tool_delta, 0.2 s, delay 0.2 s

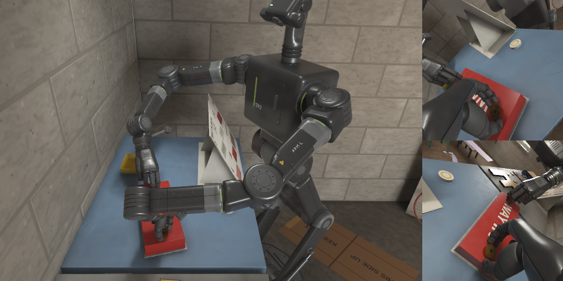R -197 688 900, 0 100 0, 37 0 -93, 30, tips 15 24 124, 24 70 125, 6 69 125, -10 41 64, -22 39 58. L -125 687 662, 0 100 0, -23 0 -97, 31, tips 14 -24 124, 24 -69 125, 6 -70 125, -10 -40 65, -22 -40 58. Base. Camera 750, 1 49 87, 100 -3 0

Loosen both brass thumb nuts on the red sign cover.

R500502500500500500496t500503501i500496500m500497501r500500501l500500500 L501502500499501500496t501497500i500503500m500503500r500500500l500500502 B500500500
